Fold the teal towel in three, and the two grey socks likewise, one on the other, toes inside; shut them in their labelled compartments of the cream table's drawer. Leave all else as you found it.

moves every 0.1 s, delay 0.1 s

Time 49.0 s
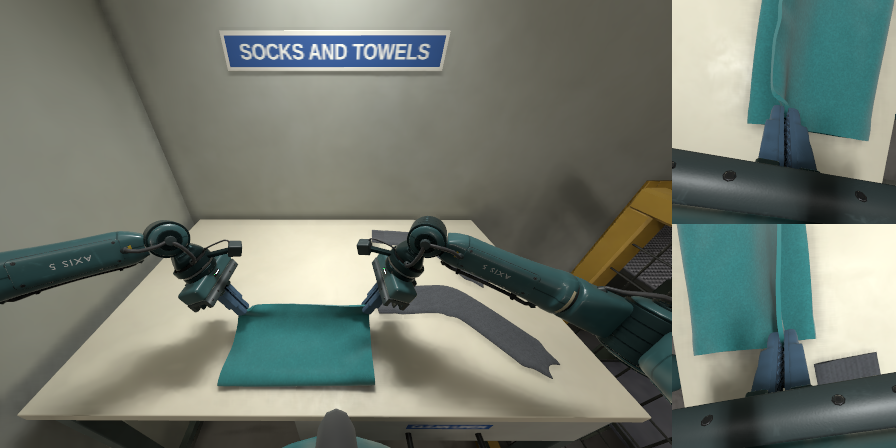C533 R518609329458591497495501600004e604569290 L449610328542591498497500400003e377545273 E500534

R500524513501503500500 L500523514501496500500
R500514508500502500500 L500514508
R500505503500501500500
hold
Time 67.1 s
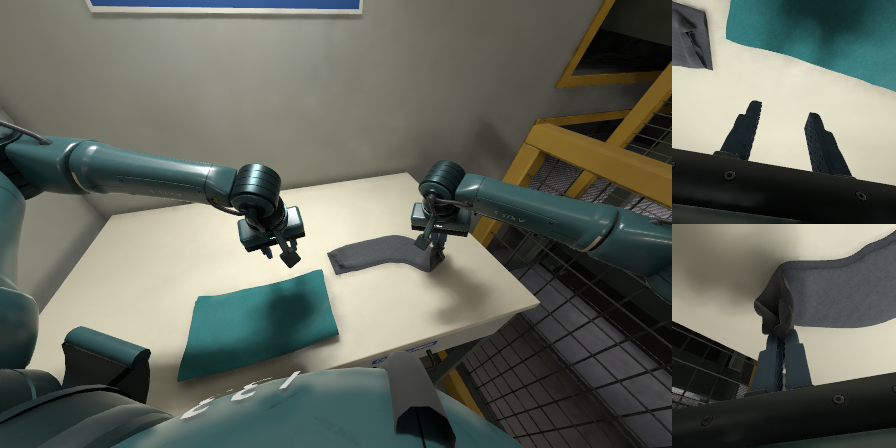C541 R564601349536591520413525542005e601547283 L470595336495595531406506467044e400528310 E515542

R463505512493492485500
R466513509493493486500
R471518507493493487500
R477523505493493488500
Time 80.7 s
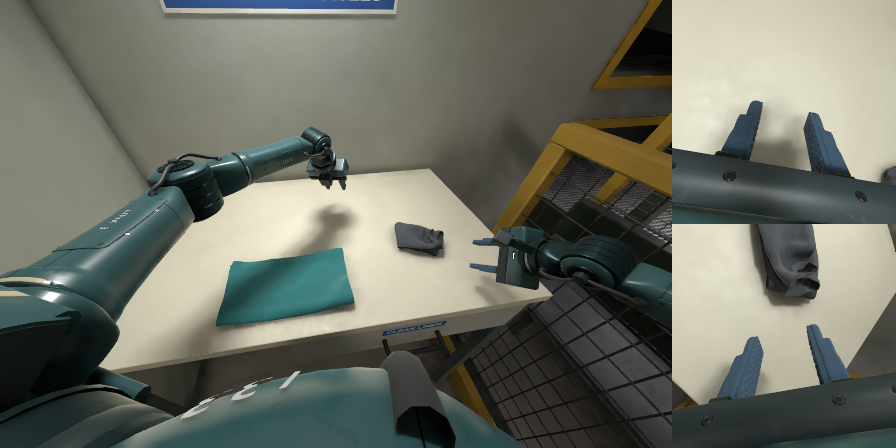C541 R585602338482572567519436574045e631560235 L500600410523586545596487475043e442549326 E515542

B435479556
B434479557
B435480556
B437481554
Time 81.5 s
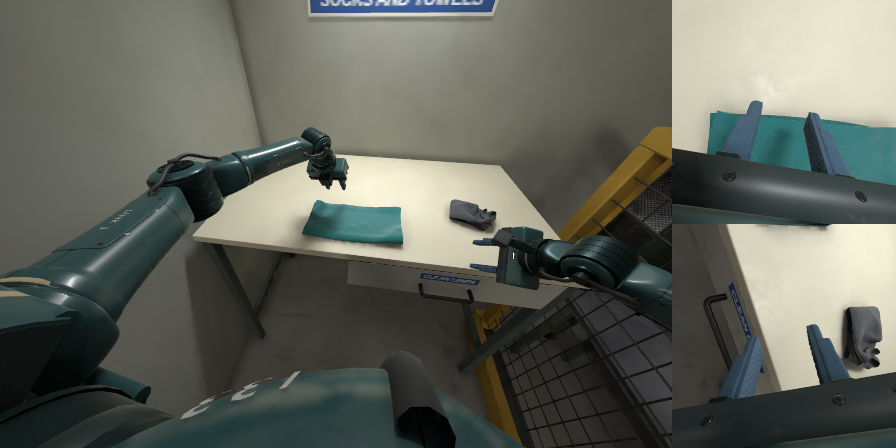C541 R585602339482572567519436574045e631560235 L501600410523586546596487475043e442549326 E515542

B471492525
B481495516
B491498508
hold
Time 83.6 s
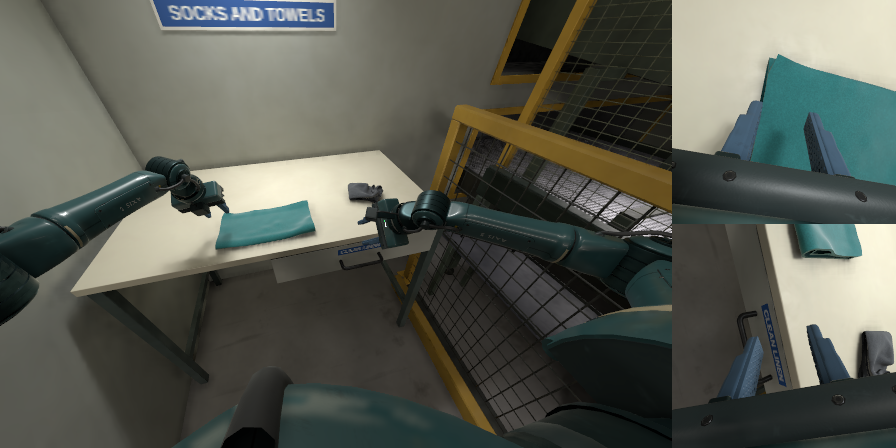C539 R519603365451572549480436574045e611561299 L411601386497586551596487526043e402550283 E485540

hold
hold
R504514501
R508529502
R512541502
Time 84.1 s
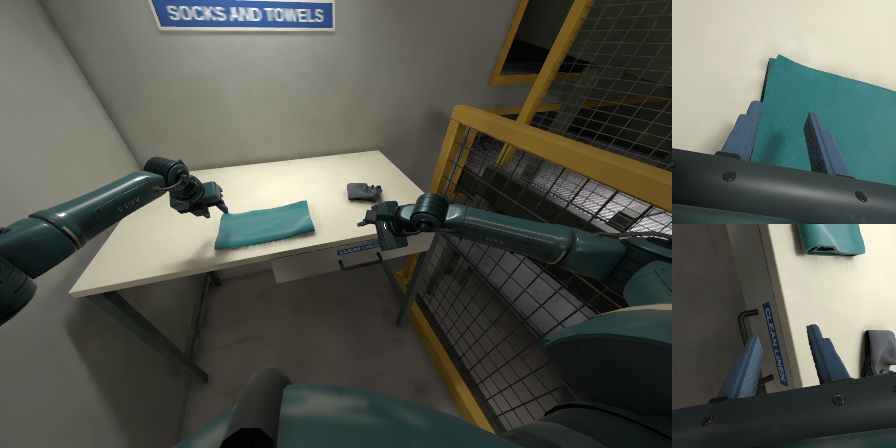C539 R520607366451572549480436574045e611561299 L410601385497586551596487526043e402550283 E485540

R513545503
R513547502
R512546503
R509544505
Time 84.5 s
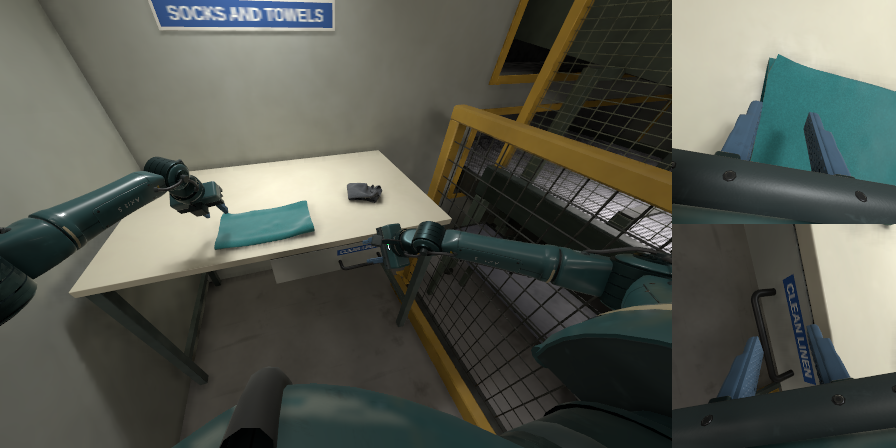C539 R526626367451572549479436574045e611566296 L410601385497586551596487526043e402550283 E485540

R504539507
R498532509
R493524511
R490520511
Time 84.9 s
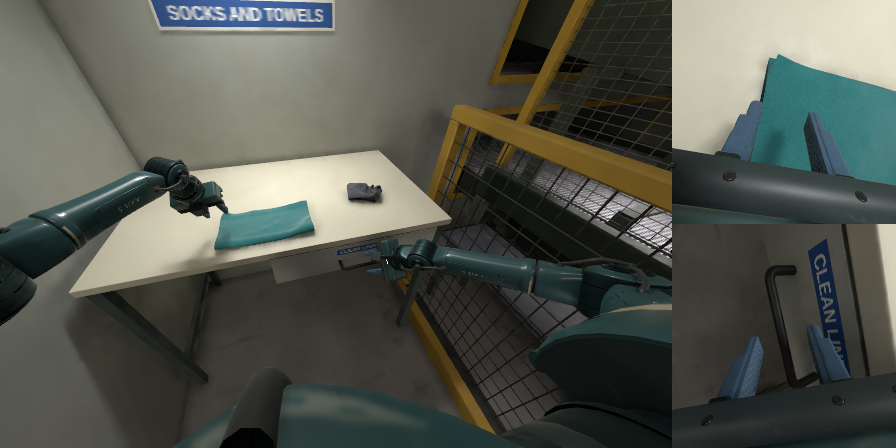C539 R526641370451572549479436574045e607573296 L410601385497586551596487526043e401550283 E485540

R489517511
R490515511
R491513510
R494508506
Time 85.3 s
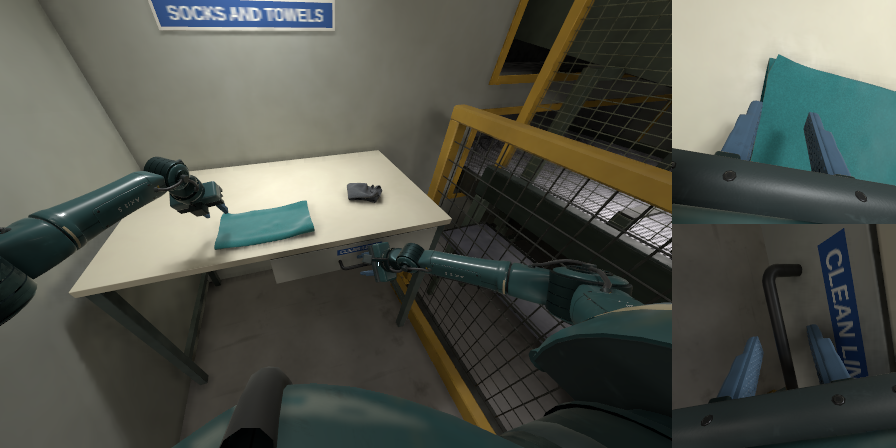C539 R522649375451572549479436574045e599577300 L410601385497586551596487526043e401550283 E485540

R498503502
R498503502500500500465
hold
hold
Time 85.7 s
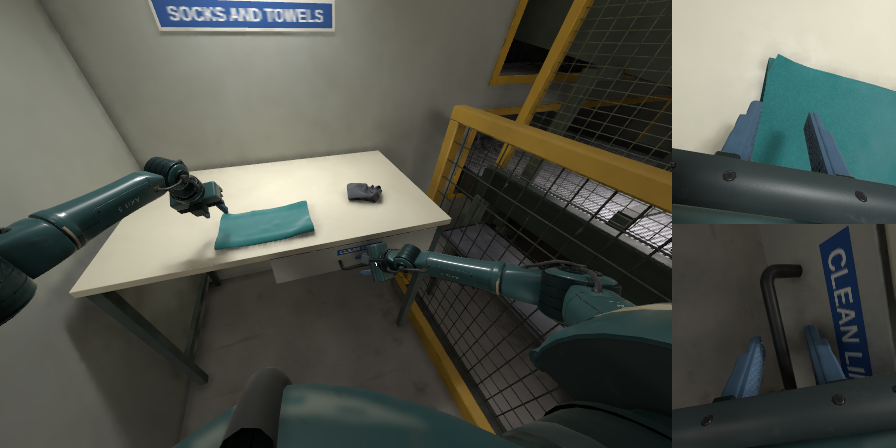C539 R521650376451572549479435573036e597579300 L410601385497586551596487526043e402550283 E485540

hold
R501499499
hold
hold
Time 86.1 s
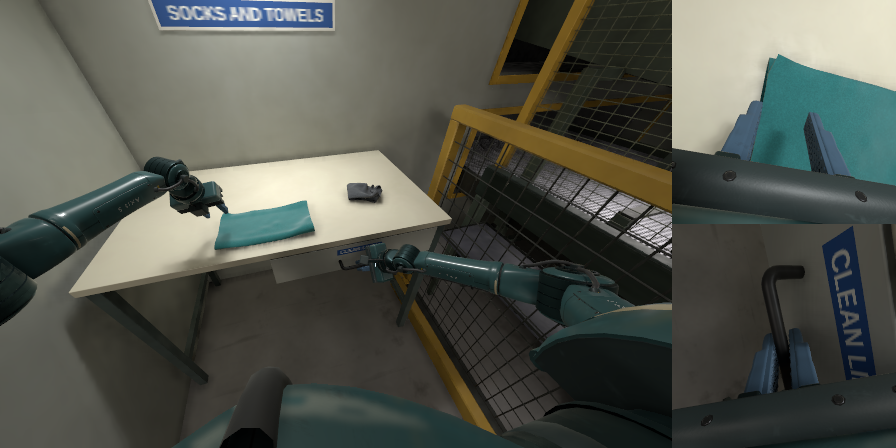C539 R521650375451572549479436574012e597579301 L410601385497586551596487526043e402550283 E485540

hold
R501498501500500500497
R501498498
R505498486499501500500e510497494
R509499470498501500500
R512499457497500500507
R513500453496500500500
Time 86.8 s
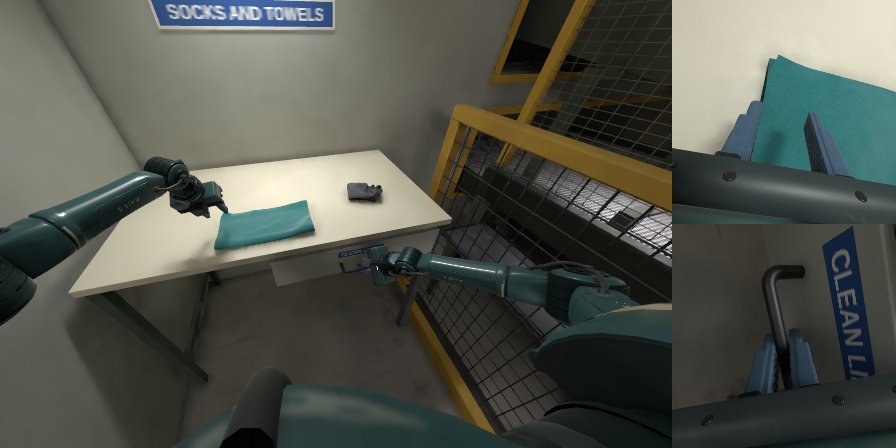C540 R522650370451573548479436574012e600578298 L410601385497586551596487526043e402550283 E485540

R514500451496500499500
R514501449496500499500
R514501448495500499500
R514502448495500499500
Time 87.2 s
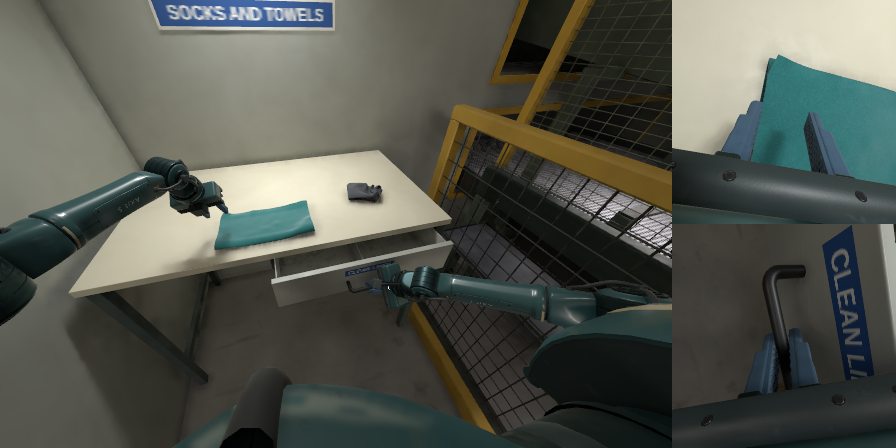C540 R528650351452575545478440577012e611577288 L410601385497586551596487526043e402550283 E485540

R514502449495500499500
R514502449495500499500
R513503452495500499500e515484485
R512503455495500499500e513486485
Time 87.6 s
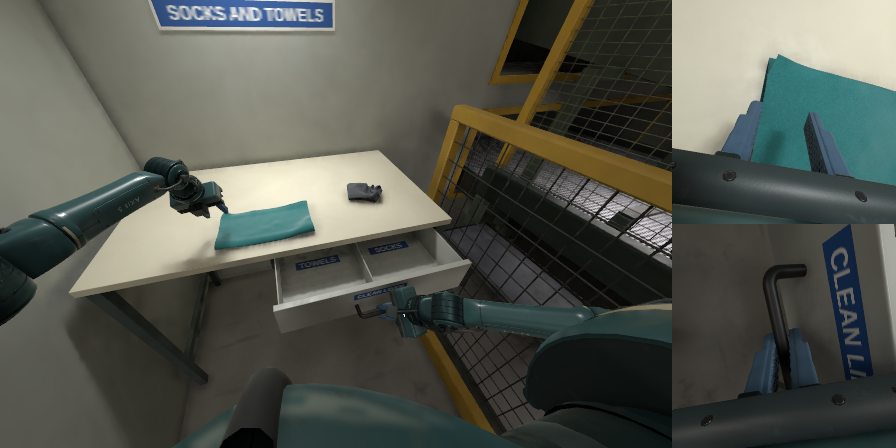C539 R534650331454578541477444580012e619572278 L410601385497586551596487526043e402550283 E485540

R510503458e511495476
R509503461496500500500e510502467
R508503463496500500500e508504464
R508503464496500500500e506504461
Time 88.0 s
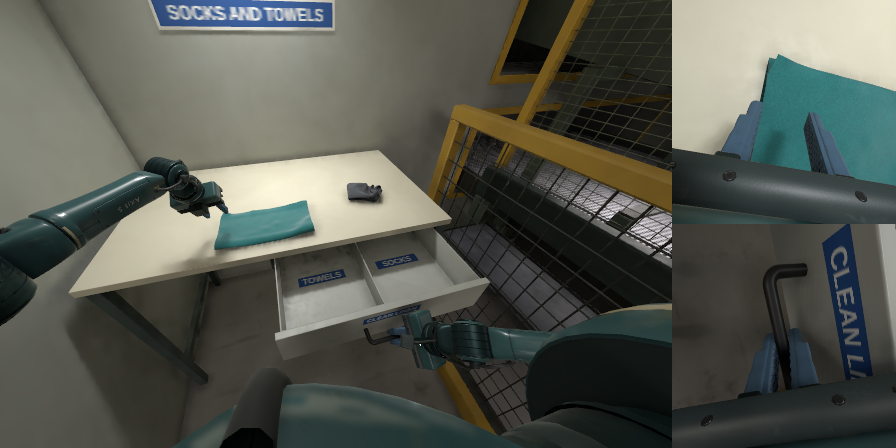C539 R538650314454580538477448582012e624568268 L410601385497586551596487526043e401550283 E485540

R509503461496500499500e505503456
R509503459496500499500e504501454
R509503461496500500500e501499457
R508503467496500500500e500497463
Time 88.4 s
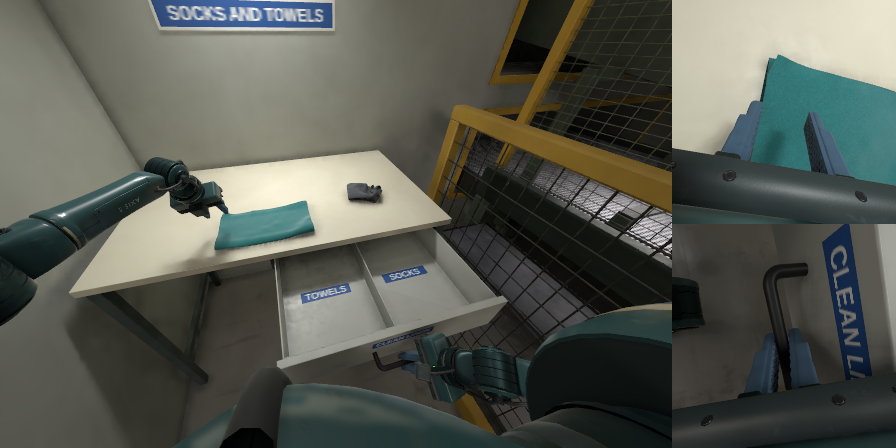C539 R543650299455582535476451584012e627569251 L410601385497586551596487526043e402550283 E485540

R504503480e499499478
R501503492
hold
hold
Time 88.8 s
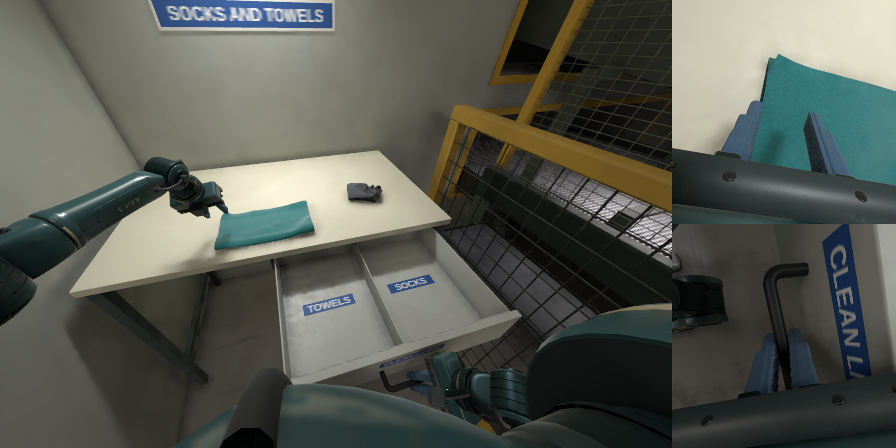C539 R545650291456583533476454585012e627567242 L410601385497586551596487526043e401550283 E485540

R500503498499500500524
hold
hold
hold
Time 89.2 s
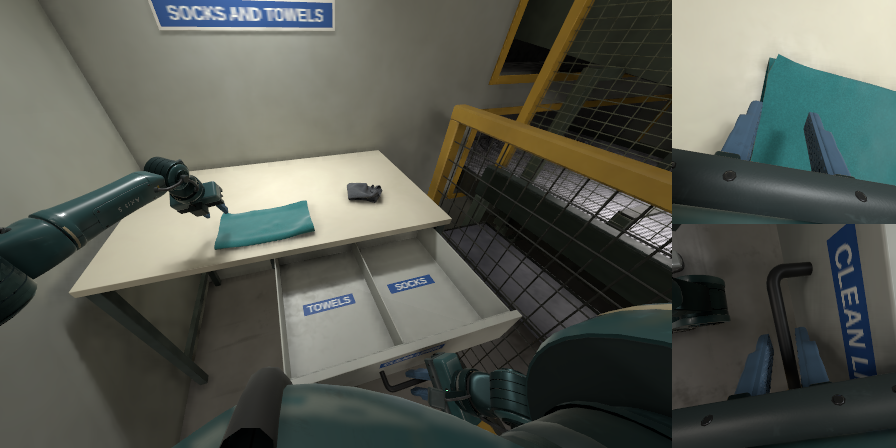C539 R545651291456584532475455586028e627567242 L410601385497586551596487526043e402550283 E485540

hold
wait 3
R500499500499500500500
R501495500495500498500e502497508
R502491500489500497503e503494517
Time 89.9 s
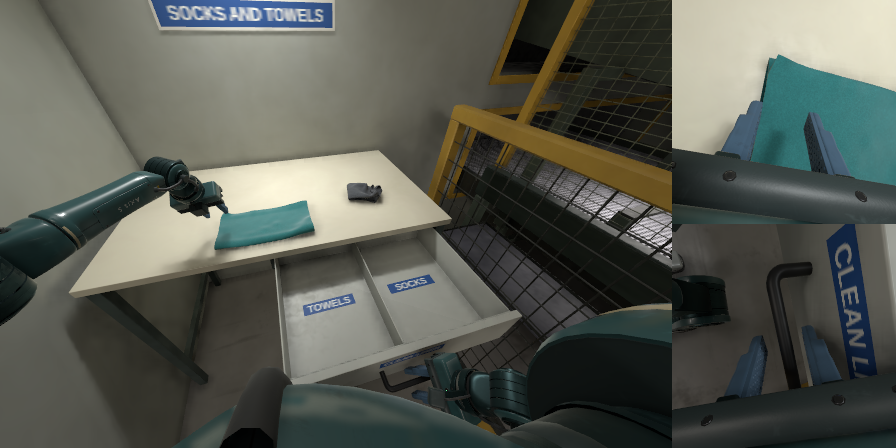C539 R545651291456584531476455586036e627567242 L410601385497586551596487526043e402550283 E485540

R503487499485500496500e505488530
R504484499483500495500
R505480499481500494500
R505475498481500494500
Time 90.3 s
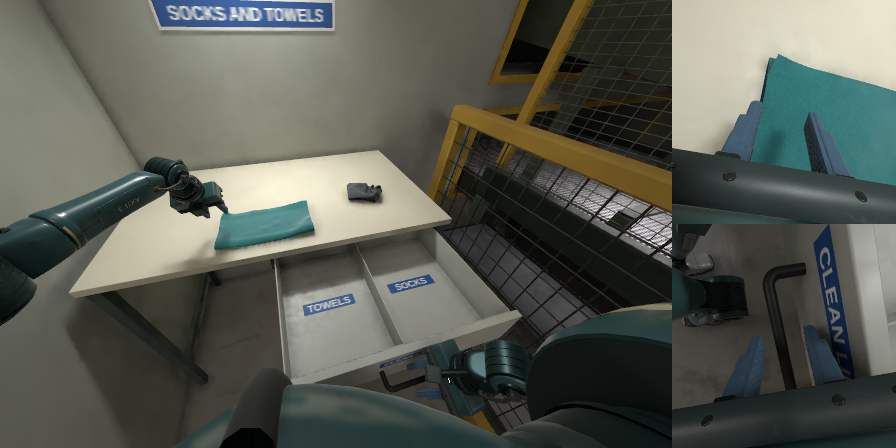C539 R546645291461591514474474593039e629563253 L410601385497586551596487526043e402550283 E485540

R505466497481499495500
R504459498482500495500
R500456504485500494500
R495457512489500494500
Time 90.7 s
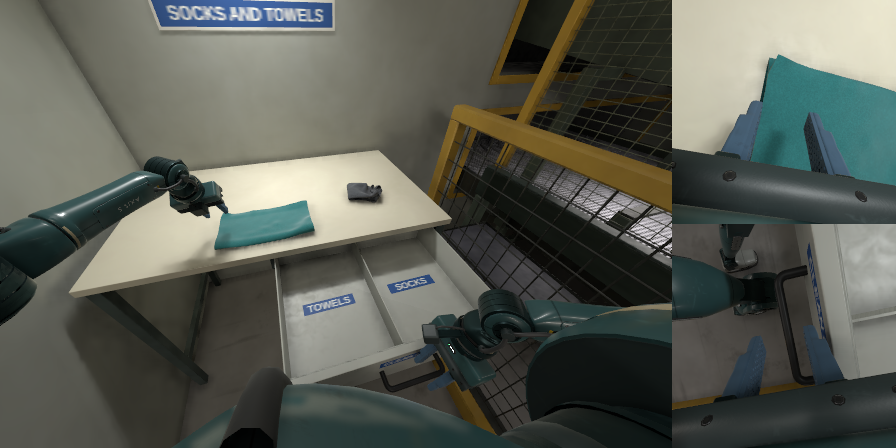C539 R548631290468594489473502596039e629552267 L410601385497586551596487526043e401550283 E485540

R488465523498500495500
R482473532506500495500
R477477539511499495500
R475477542512499495500
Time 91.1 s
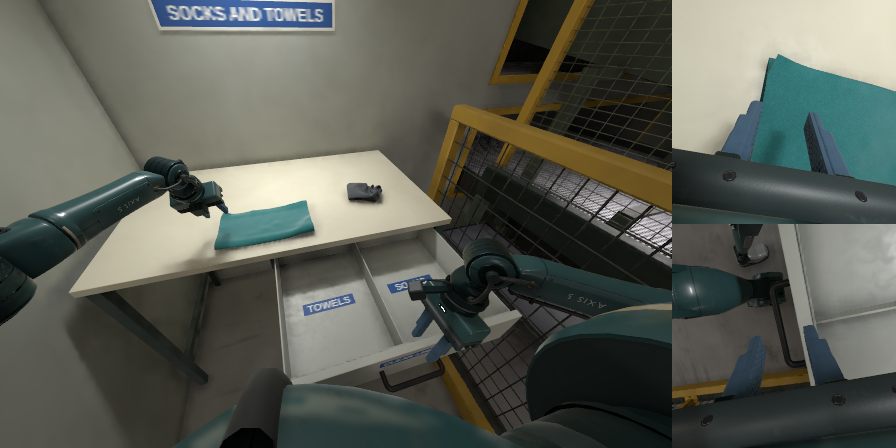C539 R543616299476596485474509596039e623567273 L410601385497586551596487526043e401550283 E485540

R473479544512497495500e461522546
R473482545513494495500e466502548 L500501500
R473486546513490495500e469492545 L500502500
R473491545512487496503e469496537 L500502500
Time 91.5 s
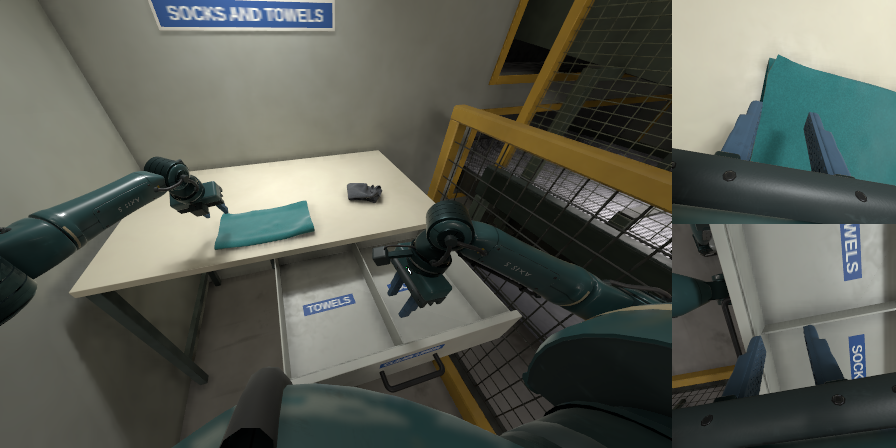C539 R532607317483599500469494595039e608577291 L410601385497586551596487526043e402550283 E485540

R473495544511484497500 L500502500
R473499543510481496500 L500502500
R472500544510479496500 L500502500
R470501546511477496500 L500503500
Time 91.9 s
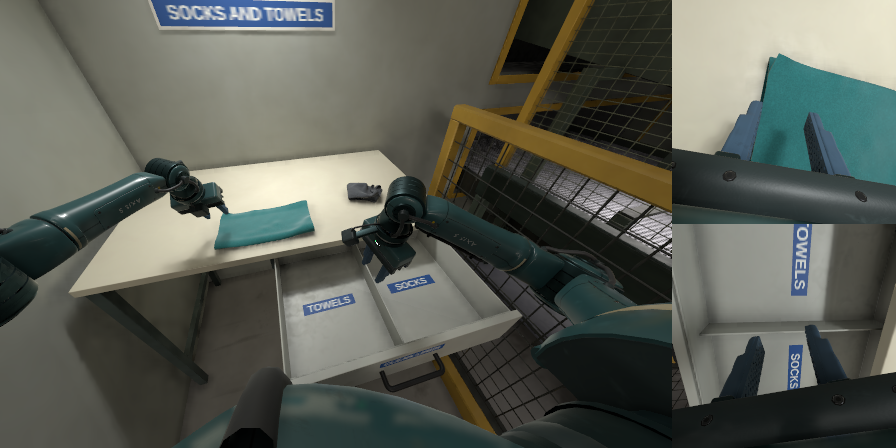C539 R521604336488599512447483583042e594576305 L410602385497586551596487526043e402550283 E485540

R470502547512477496500 L500503500
R469502547511477496500 L500503500
R469501548511477496500 L500503500500499500500
R469501548511477496500 L500503500
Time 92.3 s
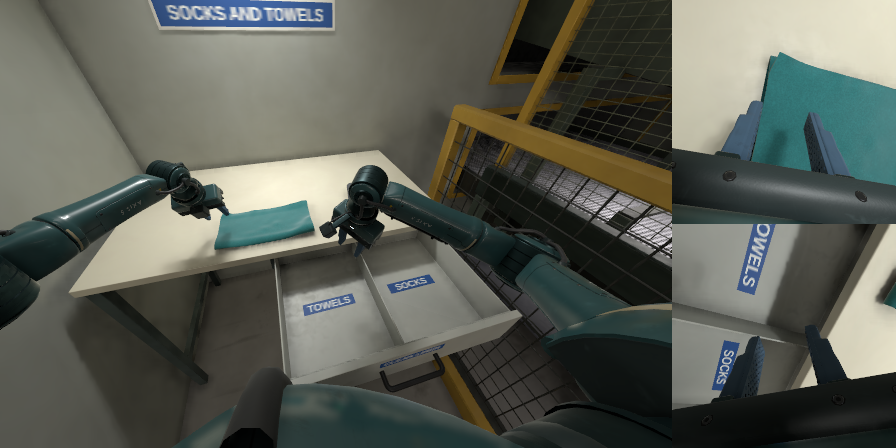C539 R508605355489597523422477558042e581573314 L410603385497586551596487526043e402551283 E485540

R469501547512477496500 L500503499
R469501547512477496500
R468501547511476496500 L500502500
R468501547511476496500e463491507 L500503500
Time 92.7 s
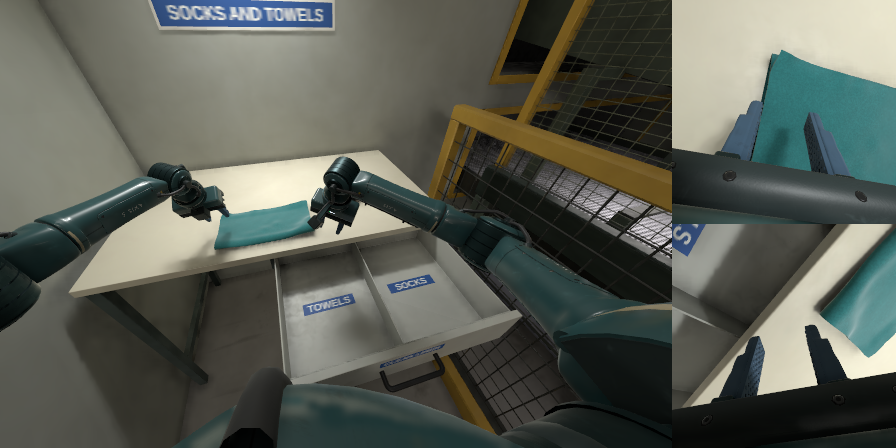C539 R495605375487593534406477525042e567568320 L410604385497586551595487527043e402551283 E485540

R468501547511477496500 L500504500
R468502546511478496503 L500503500
R472501541511480496500 L500503500
R477501533509484497500 L500502500
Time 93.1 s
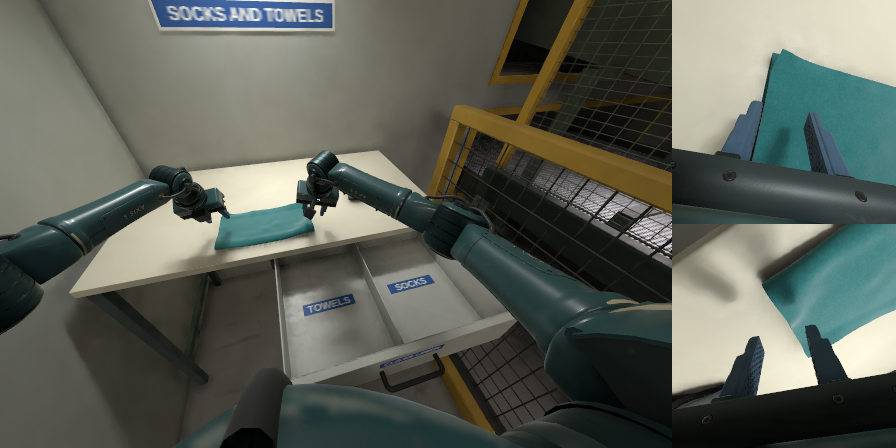C539 R482606395480589542402483489045e550562323 L410606385497586551595487527043e402552283 E485540

R487501520505490499500
R495501508
hold
hold
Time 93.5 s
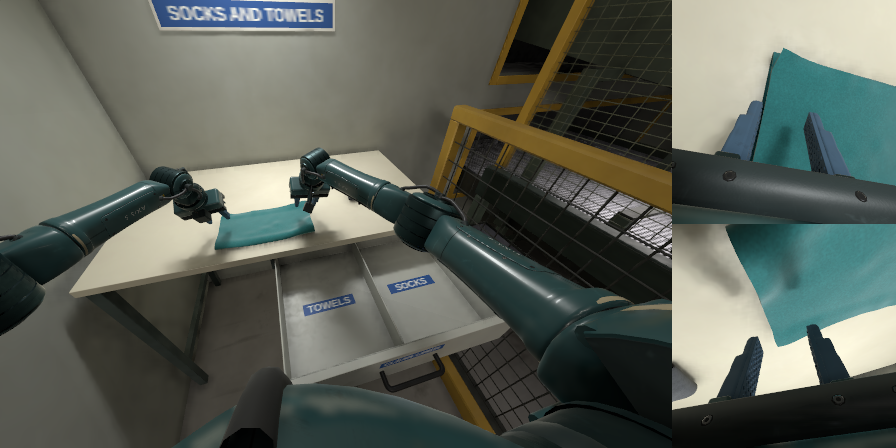C539 R476606404476586545405488473045e538558322 L410606385497586551595487527043e402552283 E485540

hold
hold
R500512500 L498511499
R501522500 L497521499
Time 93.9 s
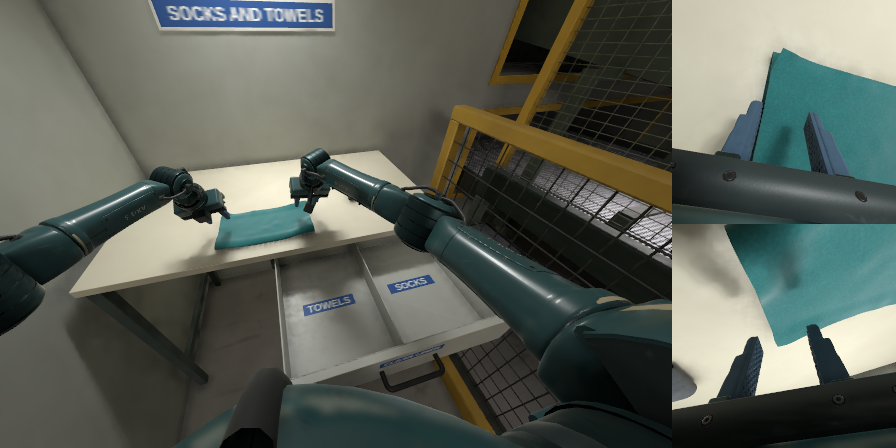C539 R475606404476586545405487473045e538558322 L410606385497586551595487527043e402552283 E485540

R501527500 L496527499
R501525501 L497525499
R500521500 L498521499
R500516500 L499516500
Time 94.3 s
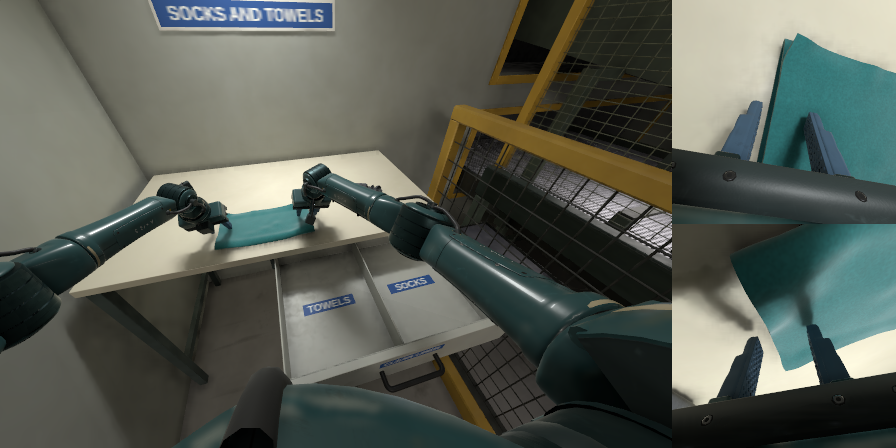C539 R476617404476586545405487473045e536562321 L409617385497586551595487527043e404557283 E485540

R500508500 L500509500
hold
R500504500
hold
R500504500500500500490 L500506499499500500492
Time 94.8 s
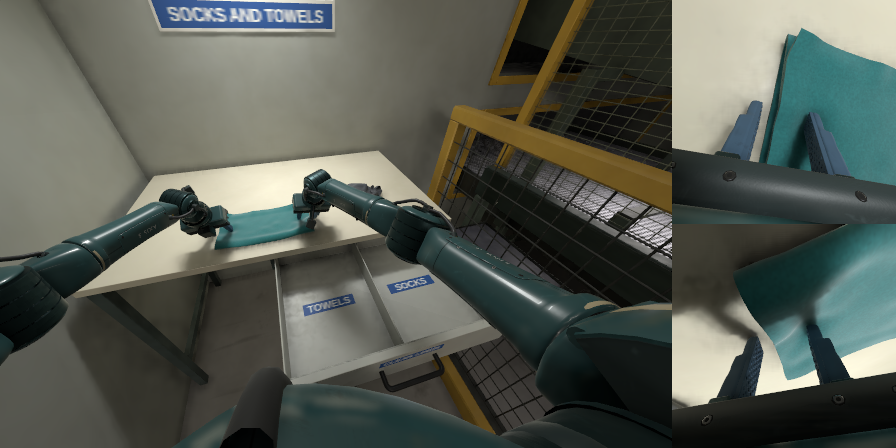C539 R476619404475586545405487472045e535563320 L408619385497585552595487527043e404559283 E485540

R498504499500500501500 L502506500499500499500
R497505499499500502483 L502506500499500498488
R497505499498500503500 L503506500500500497500
R498505499498500503490 L503506500500499497490
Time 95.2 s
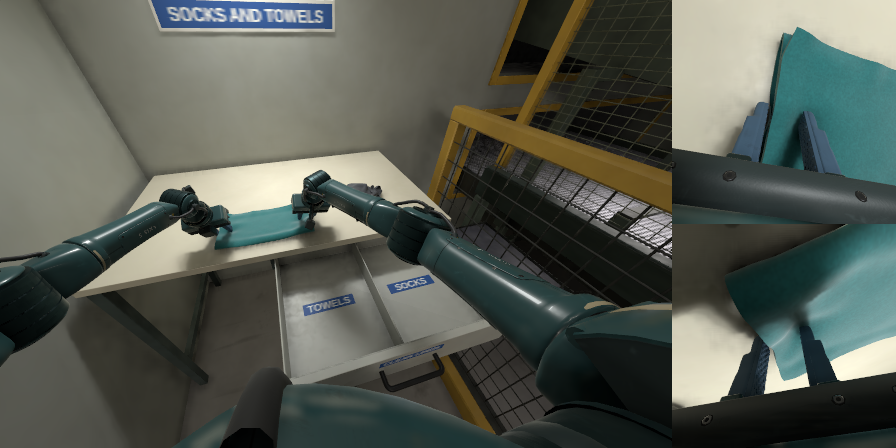C539 R474619404473585545405485472028e535563320 L410619386499585552595484527028e405559283 E485540

R497505499498500502500 L504505501500500497500
R497505500498501501490 L503506501499500498490
R496504499 L504505501
R497504499499500500493 L504505501499500500493
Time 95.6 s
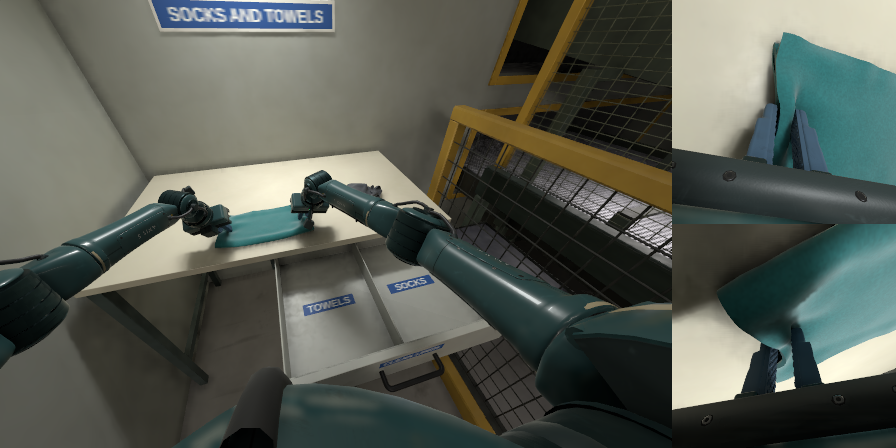C539 R472619403469584544406480472013e535563320 L412619386503584554594479526014e404560283 E485540

R495504499500500499493 L506505501499500501493
R495504499500500499494 L506505501499500501494
R497504498499500499494 L505505501499500500494
R499504499499500500494 L502505500499500500494
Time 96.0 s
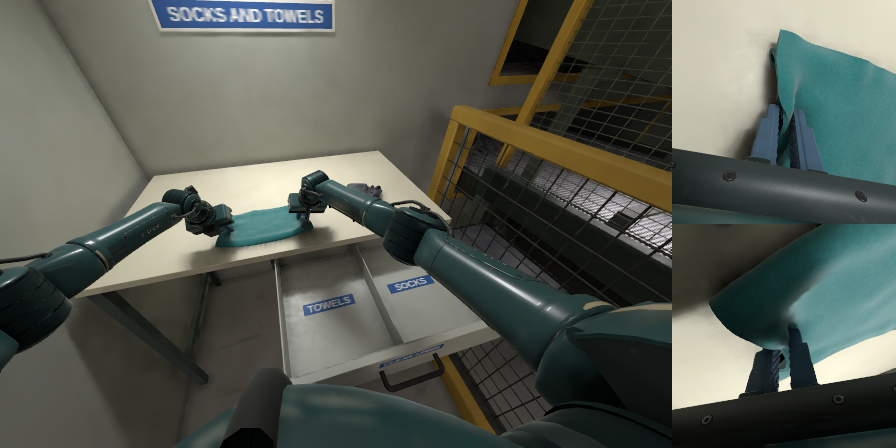C539 R471619403469584544406480473011e533563320 L413619386503584554594480527012e405559284 E485540

hold
hold
R503491495498501499500 L503492498498501501500
R506477491497502498500 L505478496497502502500
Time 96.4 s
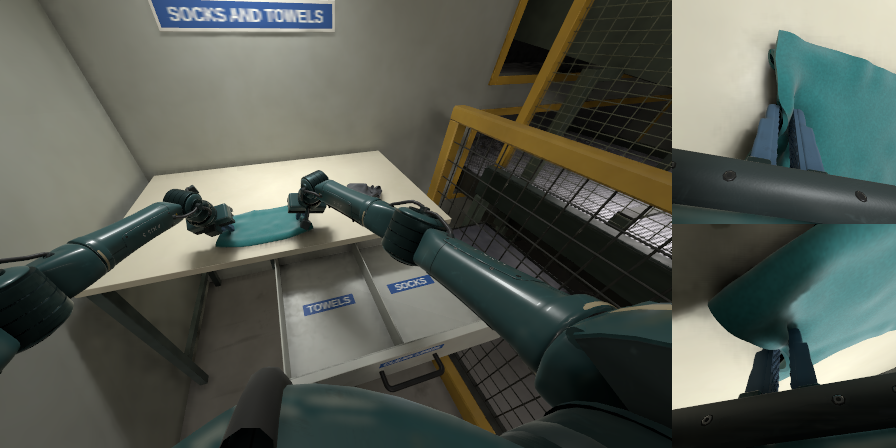C539 R470619403469584544406480473011e533563320 L413618386502584554594480527012e405559284 E485540

R509467488497503497500e523494507 L507467495497504503500
R511465483497505497500e523495506 L510465494498505504500
R514472474496510498500 L515474494498510505500
R518482464495515498500 L521483494498515506500
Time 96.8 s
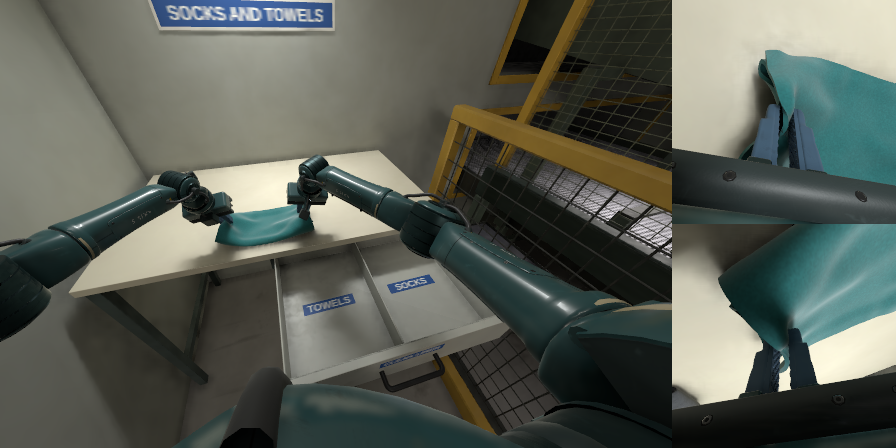C539 R474607397474587542404482478011e543561322 L417607384501586550596485523011e402553283 E485540

R522493456494518497500 L527491493499518506500
R523498452494520497500 L530496493499521507500
R523500450493522498500e520512496 L530499493499522507500
R523500449493523498500e515513495 L530499494499522507500
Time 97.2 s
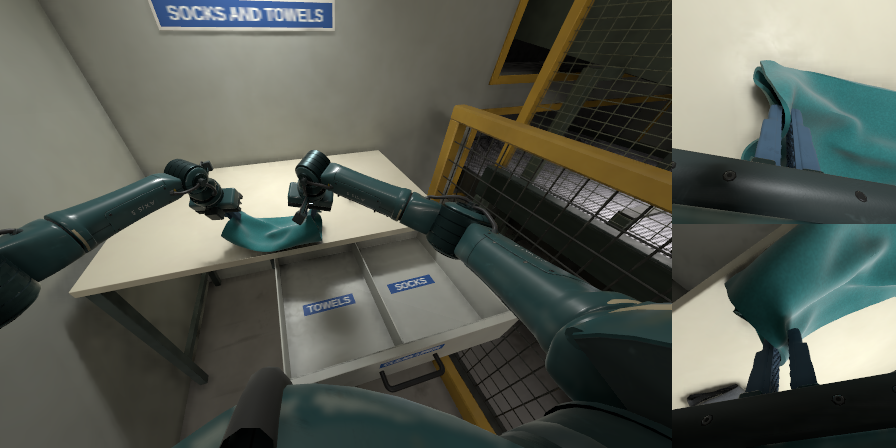C539 R482602380488590541401485503011e555563323 L427602381505588548600495498007e402550284 E485540

R523500449493522497500e513511495 L530499493499521507500
R522499449494522497500e513499499 L530499493499521507500
R522500448493522498500e515489503 L531500492499522507500
R522501447493523498500e515484504 L533501491499522507500
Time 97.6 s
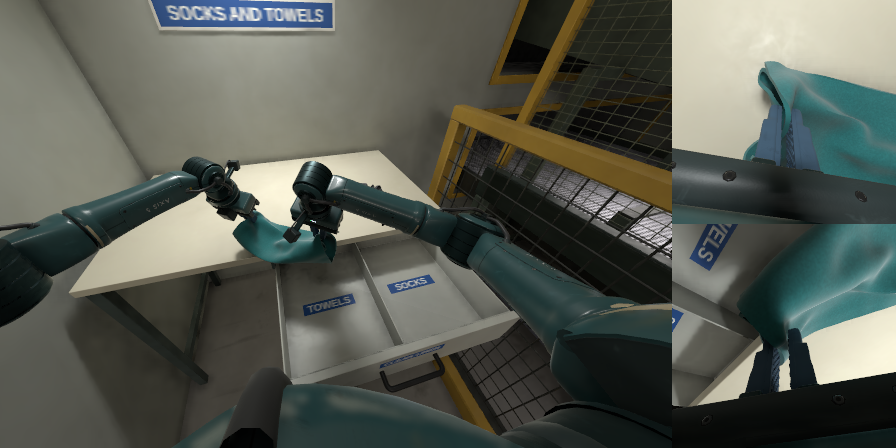C539 R492602359503594535407489536011e562567321 L440602379511589544594505467007e405549286 E485540

R521505447492523499500e513485503 L538504488501522507500
R519508448492523500500e512484503 L543507484502523507500
R517511449492523501500e512486502 L546510481503522507500
R515512450492523501500e511486502 L548511480504522507500
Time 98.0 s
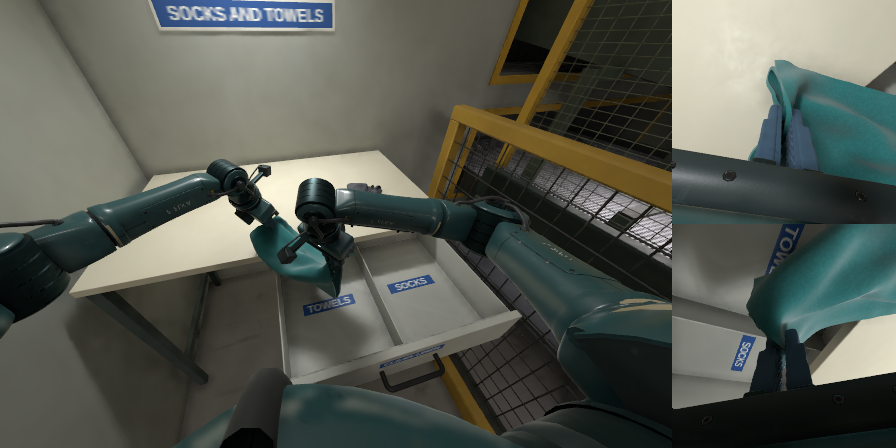C539 R500603337513596524424494564006e568561323 L456603374515590540577515438007e409550288 E485540

R514512451492522502500e511484502 L547512480505522507500
R513513452492522502490e509487501 L547513480504521506500
R512515456493521502500e508499498 L544515481504519506500
R510519461493518502500e509511495 L539519484504518505500
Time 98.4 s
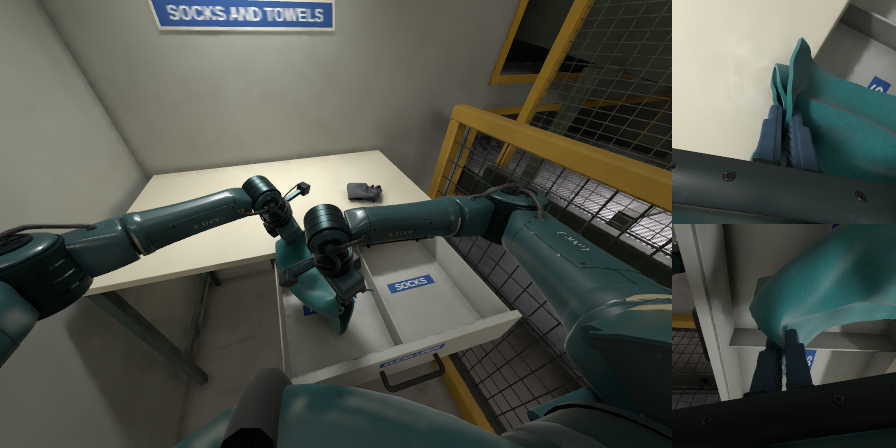C539 R506608317515598510448499585006e572555323 L476608365518590540552526419007e414551290 E485540

R506529472494514502500e508520493 L528529489504514505500
R501537483495510502500e506521493 L519538494504510504500
R498542491496507503500 L511543498504507503500
R497543496496505503500 L505542500504505503500
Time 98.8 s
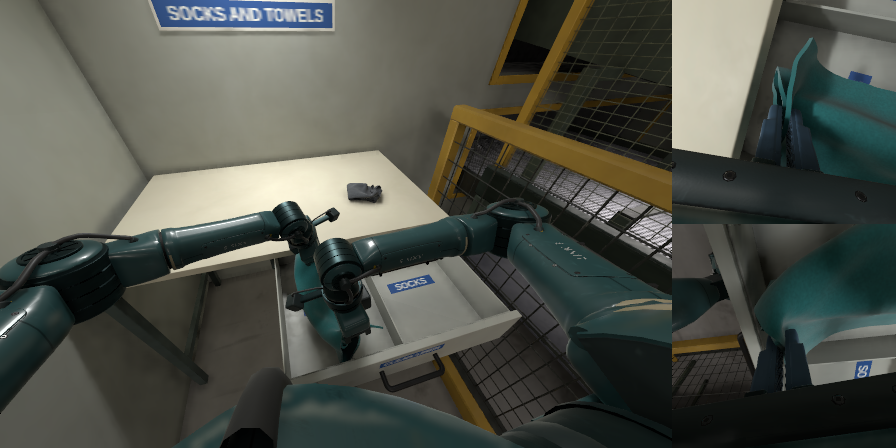C539 R509620305514599499467505594005e575561321 L489620360520589541531534411007e421557291 E485540

R497541499497503503500 L503540501504503502500
R497538500498502502500 L503538501503502502500
R498532500499502501500 L501532501502501501500
R499526499 L500526500
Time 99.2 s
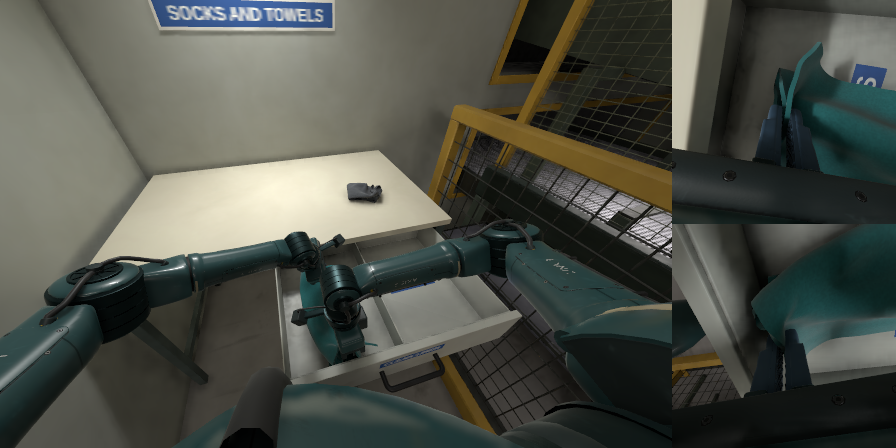C539 R508638304510599494472509596005e576570317 L491638361519587544525539412007e426566290 E485540

R499522499 L500522500
R500519500 L501519500
R500512501500500501500 L500512500
L499504500501501501500
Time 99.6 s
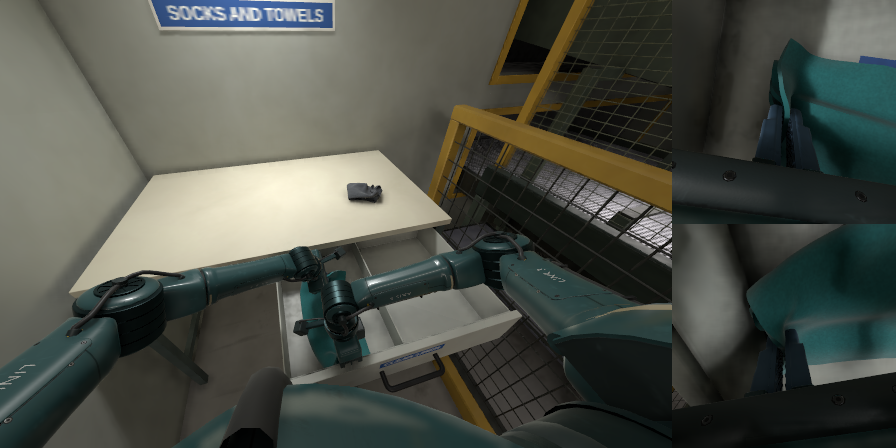C539 R507648303510599494473509596005e575574315 L491648361519587545525540412007e430571289 E485540

hold
L500500500500500500500
hold
L500500500
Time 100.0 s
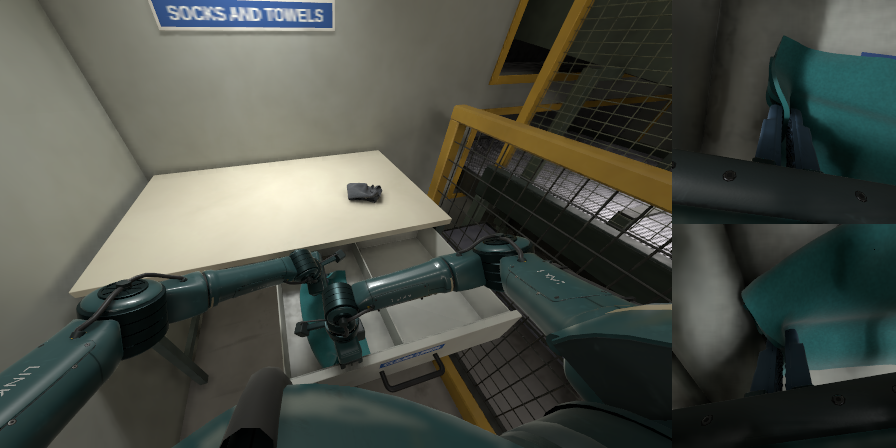C539 R507649304509599494473508596005e575575315 L491649361519587545524541412007e430572288 E485540

hold
hold
R500499500
hold
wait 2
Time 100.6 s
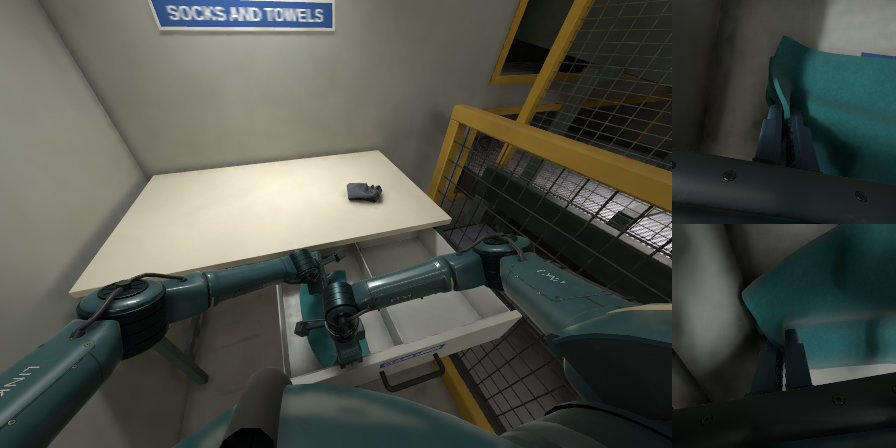C539 R507649304509599494473508596005e575575315 L491649361519587545525540412007e430572288 E485540

R500500500500500500529 L500500500500500500527
hold
hold
hold
hold
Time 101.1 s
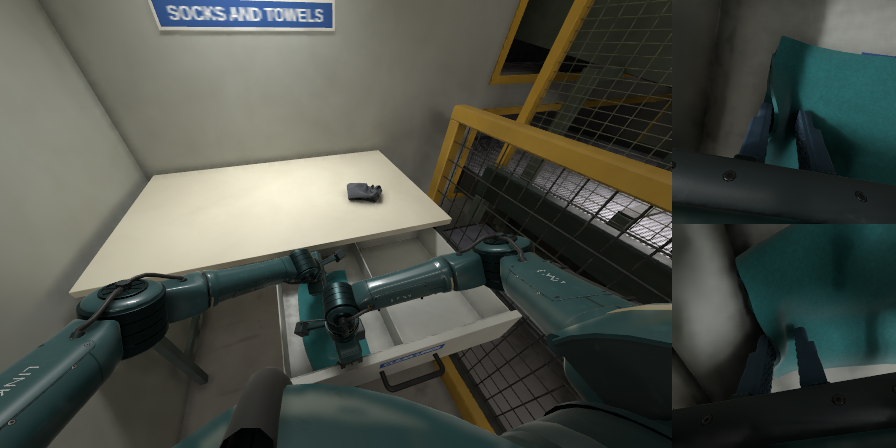C539 R507649304509599494473508596026e575575315 L491649361519587545525540412029e430572288 E485540

hold
R500492501 L499492497
R501477502 L497479491
R504463504500500500504 L493466485500500500504
